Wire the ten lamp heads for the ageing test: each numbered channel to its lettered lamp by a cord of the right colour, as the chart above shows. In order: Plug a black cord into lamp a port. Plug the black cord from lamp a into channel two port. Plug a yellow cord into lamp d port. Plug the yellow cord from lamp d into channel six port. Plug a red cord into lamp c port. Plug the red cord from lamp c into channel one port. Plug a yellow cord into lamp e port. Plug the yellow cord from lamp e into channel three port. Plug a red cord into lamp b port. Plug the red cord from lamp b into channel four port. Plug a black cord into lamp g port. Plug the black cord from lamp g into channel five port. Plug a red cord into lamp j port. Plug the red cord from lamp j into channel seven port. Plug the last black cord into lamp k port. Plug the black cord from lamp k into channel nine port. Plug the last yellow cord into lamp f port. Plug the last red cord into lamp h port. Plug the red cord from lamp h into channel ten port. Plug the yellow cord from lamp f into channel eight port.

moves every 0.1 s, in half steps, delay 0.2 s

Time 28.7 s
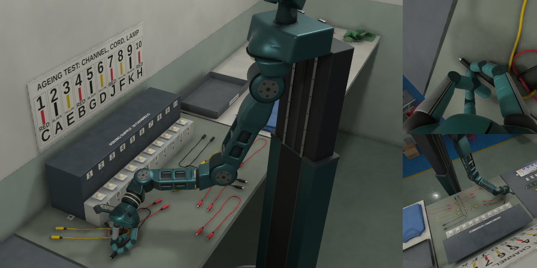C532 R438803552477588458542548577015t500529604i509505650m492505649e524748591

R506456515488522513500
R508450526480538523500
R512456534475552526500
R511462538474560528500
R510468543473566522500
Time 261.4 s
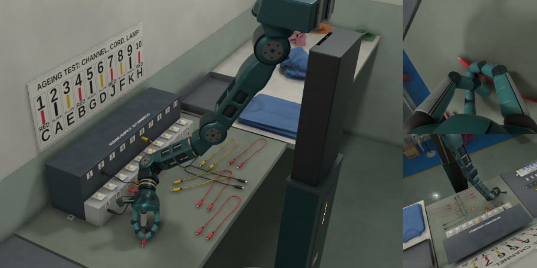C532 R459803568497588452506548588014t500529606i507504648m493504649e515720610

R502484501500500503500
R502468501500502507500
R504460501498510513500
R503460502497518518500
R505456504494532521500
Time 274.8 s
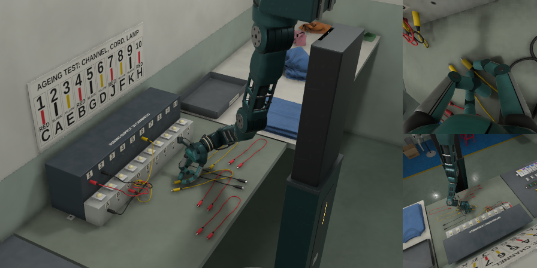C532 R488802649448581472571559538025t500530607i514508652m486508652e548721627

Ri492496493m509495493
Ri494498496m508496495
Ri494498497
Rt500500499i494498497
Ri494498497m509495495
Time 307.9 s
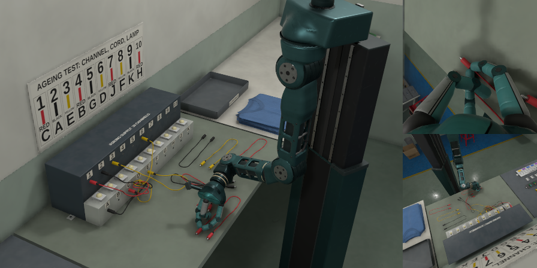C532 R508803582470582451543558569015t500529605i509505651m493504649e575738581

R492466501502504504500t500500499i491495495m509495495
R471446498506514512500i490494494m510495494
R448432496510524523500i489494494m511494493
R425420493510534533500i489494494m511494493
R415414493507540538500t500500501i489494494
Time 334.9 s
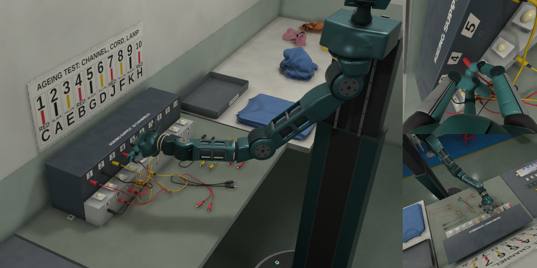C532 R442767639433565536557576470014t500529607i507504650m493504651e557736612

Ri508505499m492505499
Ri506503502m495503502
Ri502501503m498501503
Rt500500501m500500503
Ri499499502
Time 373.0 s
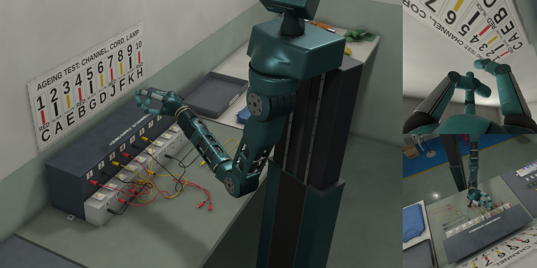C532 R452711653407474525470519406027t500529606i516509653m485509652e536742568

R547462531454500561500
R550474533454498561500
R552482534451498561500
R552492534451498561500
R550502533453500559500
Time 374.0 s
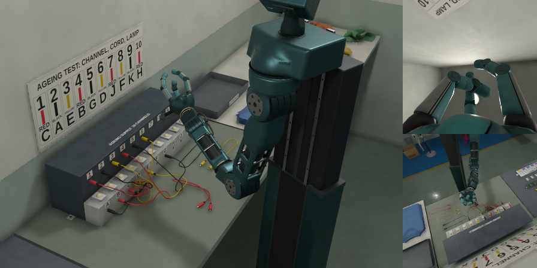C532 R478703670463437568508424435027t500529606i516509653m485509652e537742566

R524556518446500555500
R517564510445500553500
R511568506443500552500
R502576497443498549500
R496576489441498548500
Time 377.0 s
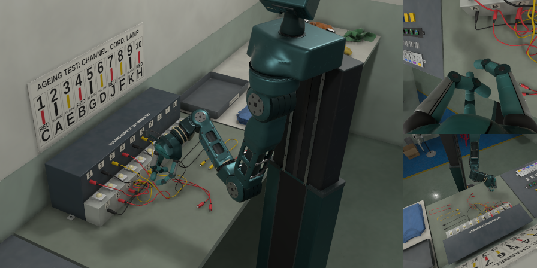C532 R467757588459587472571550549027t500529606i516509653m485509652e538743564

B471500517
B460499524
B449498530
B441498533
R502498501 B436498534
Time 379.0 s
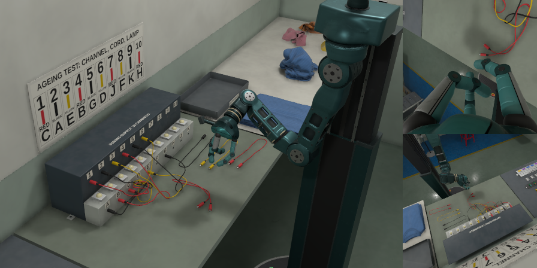C532 R518757615469587461554550568027t500529606i516509653m485509652e593743613

hold
hold
hold
hold
hold
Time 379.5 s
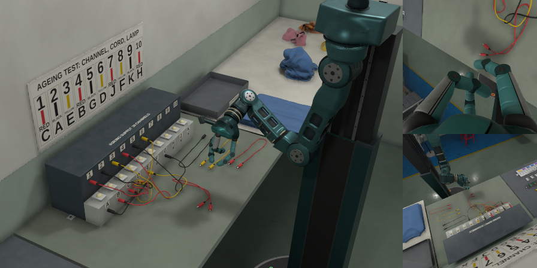C532 R518757615469587461554550568027t500530606i516509653m485509652e593743613

R502502501
R500512500e500512500
R500528500e500528500
R500542500e500542500
R500552500e502546497
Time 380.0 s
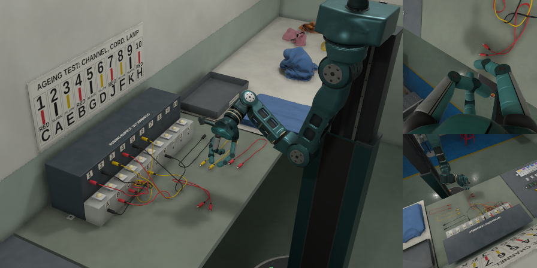C532 R518759615469587461554550568027t500529606i516509653m485509652e593744613

R500552500e502546497
R500550500e501544498
R500544500e500544500
R500542500e500544500
R500542500e500544500
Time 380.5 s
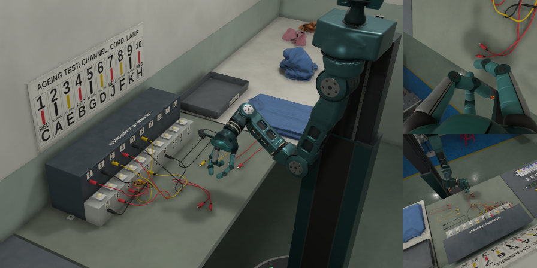C532 R518772615469587461554550568027t500529606i516509653m485509652e593757612

R500544500e500544500
R500544500e500544500
R500542500e500544500
R500534500e496542502
R500520500e495534504
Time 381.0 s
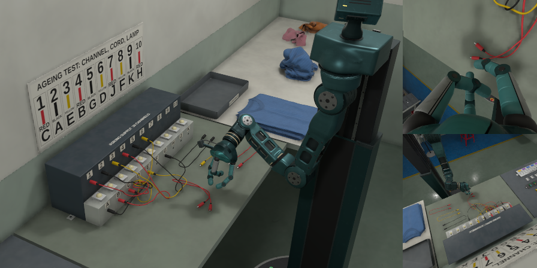C532 R518783615469587461554550568027t500529606i516509653m485509652e594766612

hold
hold
hold
hold
hold
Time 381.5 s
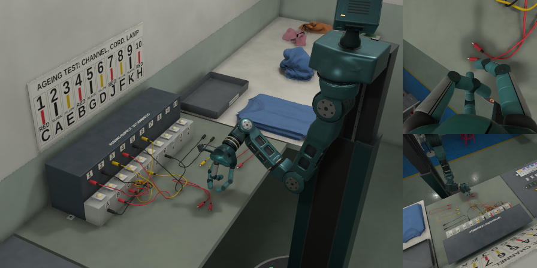C532 R518786615469587461554550568027t500529606i516509653m485509652e593773613

R503516500
R504532501
R506538502
R503534502
R502524501
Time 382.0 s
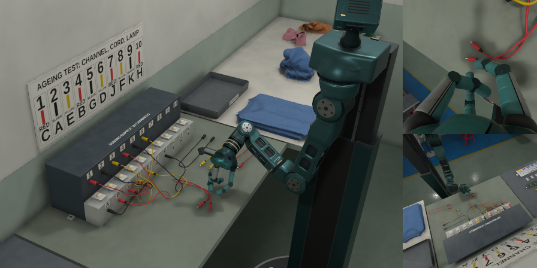C532 R519790615469587461554550568027t500529606i516509653m485509652e594773612

R500512500
hold
hold
hold
R497506498498490499500
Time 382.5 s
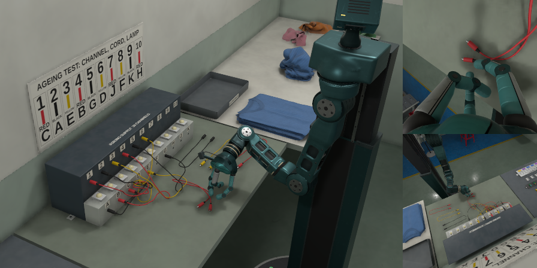C532 R519794615469587461554550568027t500529606i516509653m485509652e596773611

R492512497498478499500
R488516496500468500500
R486520495500462500500
R488522493500460500500
R489524494501464498500
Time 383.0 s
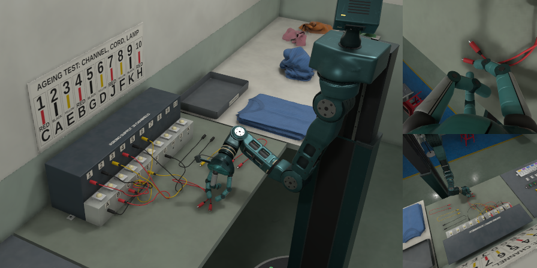C532 R517797615476587456542550576027t500530606i516509653m485509652e591772614

R494526495501478498500
R496526495
R501518496
R501510498500500500500m500500501
Ri502501502m499501502
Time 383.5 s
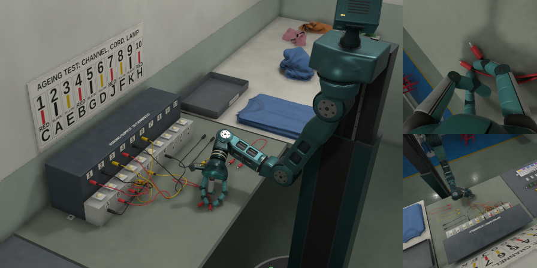C532 R516802613485587453525550583026t500529606i514508652m485509651e583769618

Ri503502502m498501503
Ri492496500m508495500
Ri483490490m517490490
Ri484491490m515491490
Ri491496493m508496493
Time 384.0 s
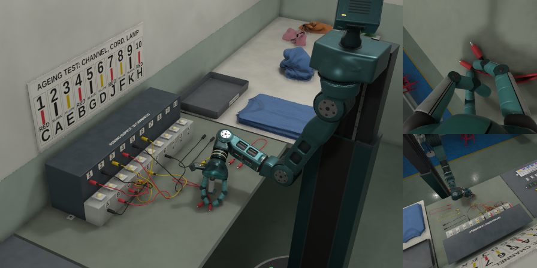C532 R516802613486587452525550583021t500529606i512507652m488507652e582769619

Ri494498496m507496496
Ri494498497
Rt500500499i494498497m508495496
Rt500500498i494498497m508494495
hold
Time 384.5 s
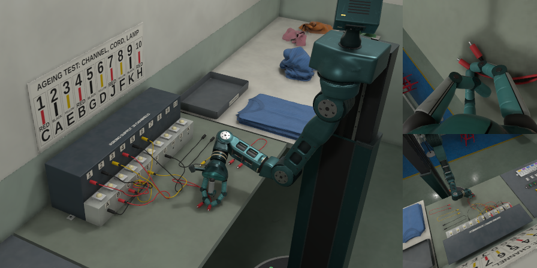C532 R516803613486587452526550583016t500529606i508505649m492505649e583769618

hold
hold
hold
R498500499
R498498499
R498496499
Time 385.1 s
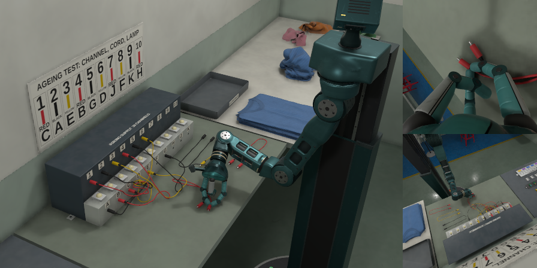C532 R516803613486587452526550583015t500529604i508505649m493504649e583769618

R500492500
R500478503500502500500
R500462510500506500500
R495442536500522500500
R491430566500540500500
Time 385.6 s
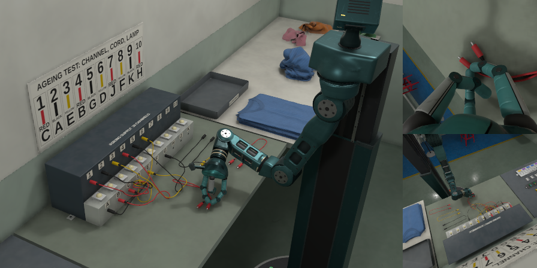C532 R516800613486587453527550583014t500529604i508505649m494504648e583769618

R485426594500558500500
R481428611500568500500
R481432621500574500500
R480438623500576500500
R480452623502576501500
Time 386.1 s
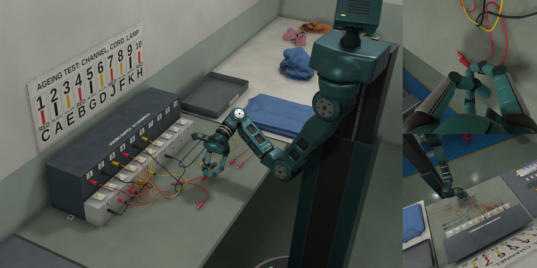C532 R512782635467587463560549563014t500529604i508505649m494504649e584768624

R480472623502576501500
R479496624502578501500
R479516624502580501500
R479530624503578500500
R478538622501576498500
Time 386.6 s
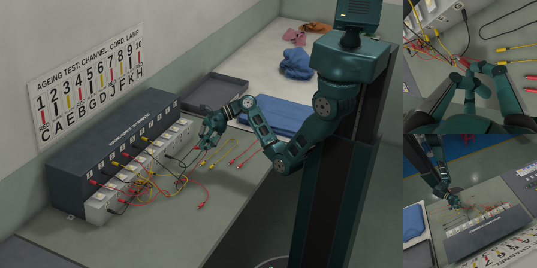C532 R506775667451587492586550512014t500529604i508505649m494504649e585767630

R476542612503568500500
R476546595503558500500
R479546562504538498500
R480542533504518498500
R489530512503506500500
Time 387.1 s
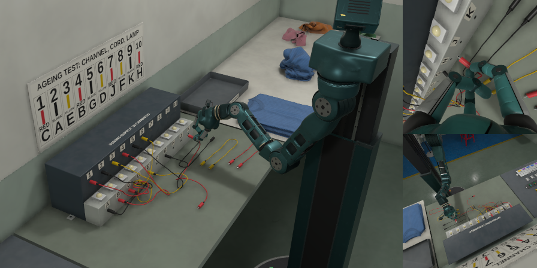C532 R501784696455587520578549462014t500529604i508505649m494504648e582765631

R495514504
hold
R500502500
hold
hold
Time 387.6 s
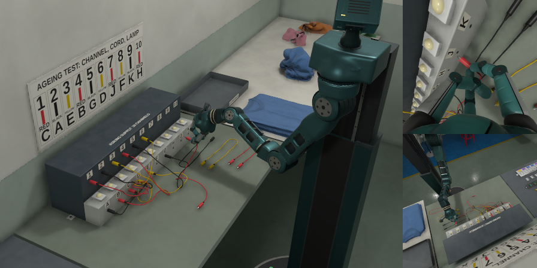C532 R499789699456587523576550459014t500529604i508505649m494503648e581764631

R492504501494496488500
R484506505488490476500
R482514507488488476500
R488524506492492484500
R489520504496496492500
R489504504
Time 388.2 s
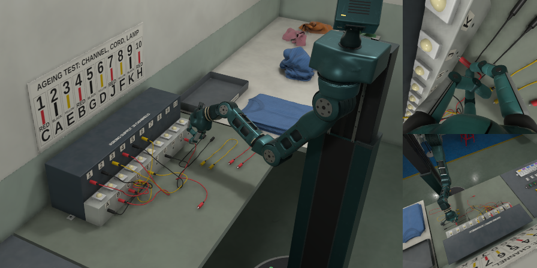C532 R496792700467593514585536461014t500529604i508505649m494503648e574759638

R489498504
R491500506
hold
hold
hold
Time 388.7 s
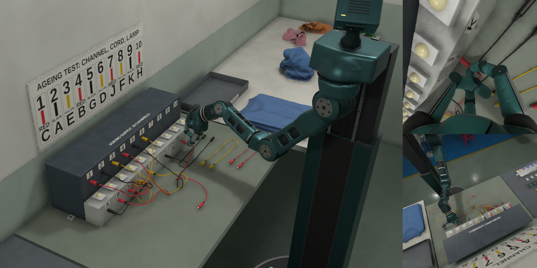C532 R494794701469594513586534461014t500529604i508505649m494503649e572757639

R497498500504500511500
R500498500509500524500
R503500500515500536500
R506498499519500544500
R504498498519500544500
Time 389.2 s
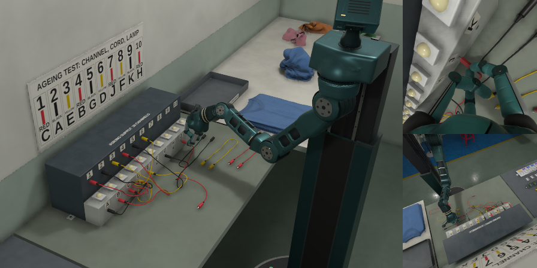C532 R494794701462591515583541463014t500529604i509505649m494504649e575759637

R506500499518500539500
R504502501514502531500
R503502502511502526500
R496500505505502516500
R488500509
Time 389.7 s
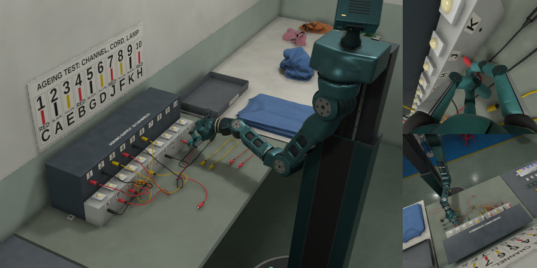C532 R495793701435571528564571471015t500529604i509505649m494504649e586767628

R480498510
R478498509502498501500t500500502m509495494
R480498507
R482498507
R490498503
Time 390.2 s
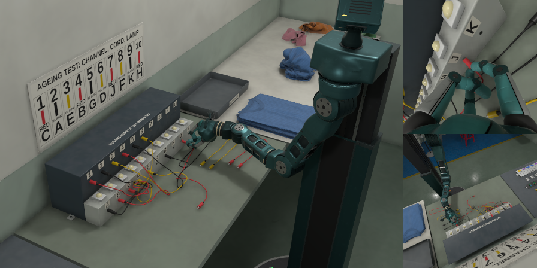C532 R494793702430565530559576472017t500529605i510506650m493504649e586767628

R498498499t500500498
R501500498
hold
hold
hold
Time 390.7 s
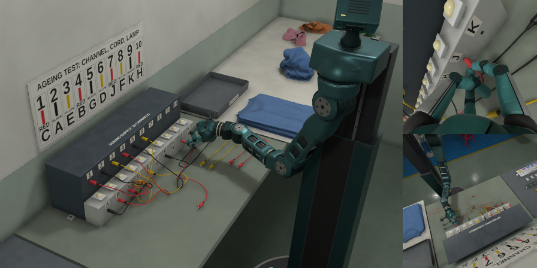C532 R494793702430565530559576473012t500529605i509505649m497502646e586768628

Rt500500501
Rt500500502i506504503m491505507
Rm487507507
hold
Rm485509505
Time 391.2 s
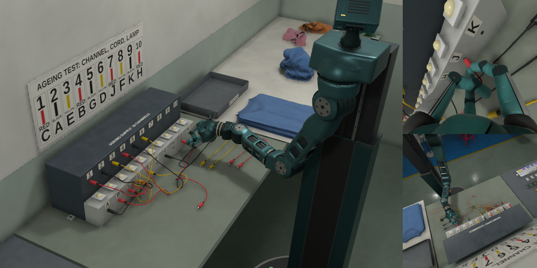C532 R494793702430565530559576473015t500530606i511507651m496502648e586768628

Rt500500498m484509505
Rm492504502
Rm501499500
Rm506497498
hold
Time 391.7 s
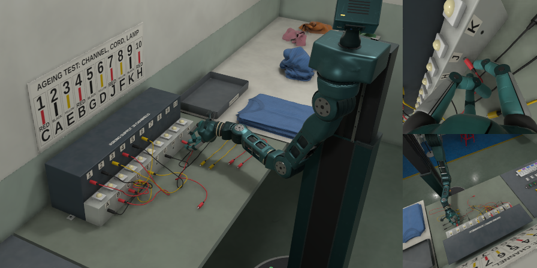C532 R494793701430565530559576473032t500529604i515509652m478513654e586768628

Rt500500501
hold
Rt500500502m501499500
hold
R501500498500502500500
R505502496500510500500
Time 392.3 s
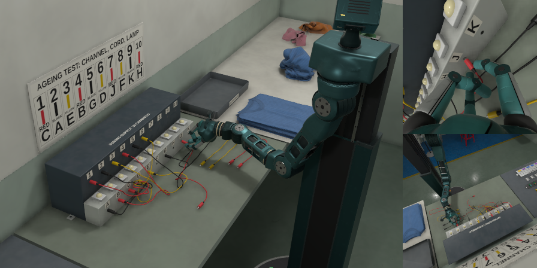C532 R494793701430565530559576473027t500530606i515509652m484509652e586768628

R508506493500516500500
R506504495502512501500
hold
hold
hold
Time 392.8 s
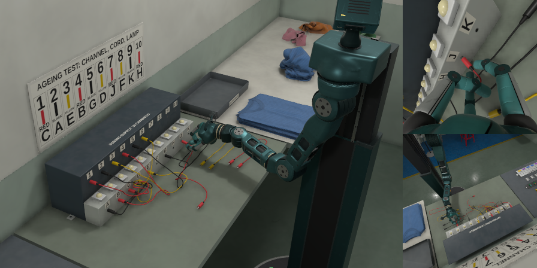C532 R495794701432564536556577469027t500529607i515509652m485509653e588769625

Ri491495499m508495500
Ri483490490m517490490
Ri483490490m517490490
Ri484491489m516491489
Ri484491488m516491488
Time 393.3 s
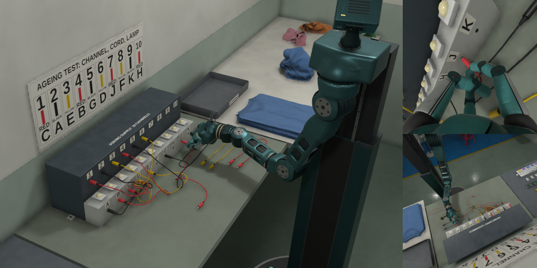C532 R495794701432564536556577469014t500530606i507504650m493504650e588769625

hold
Rt500500499
Rt500500497
Rt500500498
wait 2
R493496502
R487494508
R480492510499500502500
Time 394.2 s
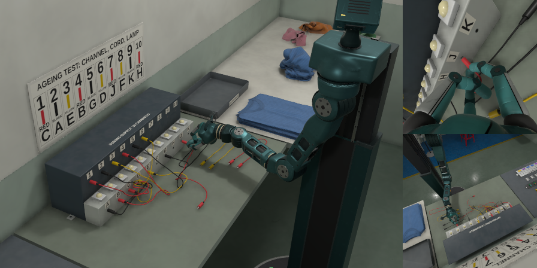C532 R495794701432564536556577469014t500530604i507504649m493504650e588769625

R476494512
Rt500500502
R486498505500500500500t500500499
R494500501
R502500497
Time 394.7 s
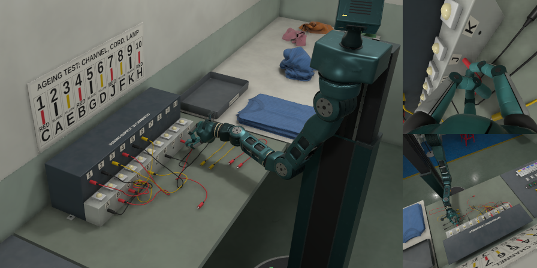C532 R494793702432565535556576468014t500529605i507504649m493504649e586768626

R504500498t500499500
Rt500500501
hold
hold
Rt500500502i508505499m492505499
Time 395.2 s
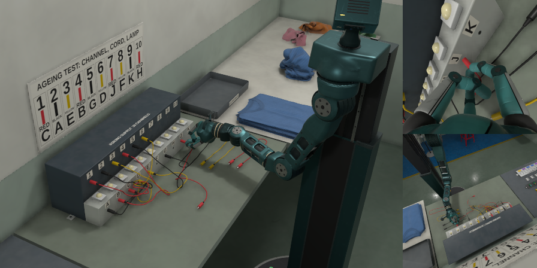C532 R494793702432565535556576468014t500529604i507504649m493504649e586768626

hold
hold
Rt500500498i509505502m490506502
R501500498i504502504m496502504
Ri501500503m500500503
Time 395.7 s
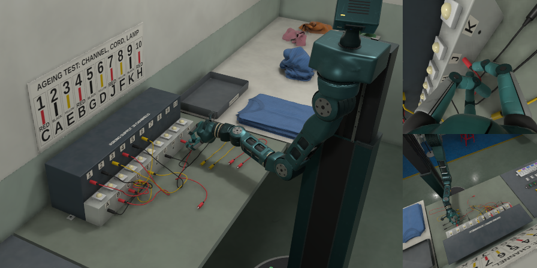C532 R494793701432565535556576468024t500529606i513508648m486508648e587768626

Ri498499503m503499503
hold
Rt500500501
Rt500500502
Rt500500502
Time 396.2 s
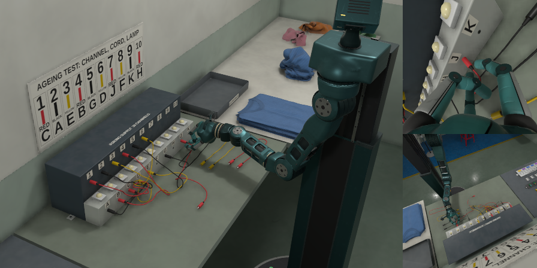C532 R494793701432565535556576468028t500529604i516509652m484509652e587768625

hold
R500496500
R504476498
R509452492500498497500
R520430470496488492500
R535426447494476485500
R548444426491466478500
